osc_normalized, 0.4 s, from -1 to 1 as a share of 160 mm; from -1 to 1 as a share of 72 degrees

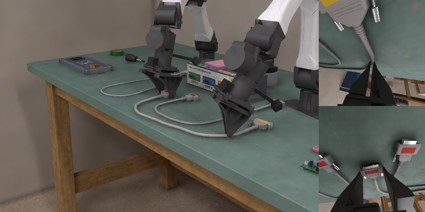R 384 -2 813, 21 5 -98, -23 97 0, 53. L 388 373 815, 49 -17 -86, 20 98 -8, 8. Camera 1007 1278 1261, -40 -86 -33, -91 42 -1

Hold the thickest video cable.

[-0.009, -0.010, 0.007, -0.007, 0.000, 0.000, -0.15, -0.003, -0.007, 0.010, -0.001, 0.006, -0.004, 1.00]
